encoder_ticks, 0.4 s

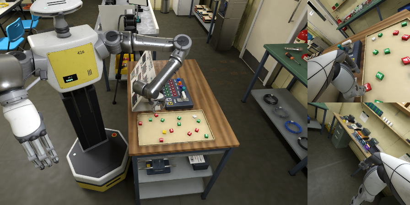R joints 79 66 -37 102 -107 98 -133, 606 -223 423, 0 0 -100, 100 0 0, 104, tips 9 -10 133, 25 112 135, 7 113 135, -11 113 131. L joints 66 72 -87 129 -117 105 -16, 391 356 67, 1 0 -100, 0 -100 0, 23, tips 14 -23 134, 17 -79 136, 7 -47 80, -11 -43 71. Torso joints 788. Base. Camera 1033 -152 899, -59 43 -69, 57 82 3
2950,2796,1628,3205,833,3168,538,104,9,-10,133,25,112,135,7,113,135,-11,113,131,2799,2865,1055,3514,714,3239,1871,23,14,-23,134,17,-79,136,7,-47,80,-11,-43,71,788,0,0,2048

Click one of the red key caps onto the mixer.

2950,2797,1629,3205,833,3167,538,104,9,-10,133,25,112,135,7,113,135,-11,113,131,2781,2830,1030,3516,673,3230,1876,24,14,-23,134,17,-79,136,7,-47,80,-11,-44,71,787,0,0,2048
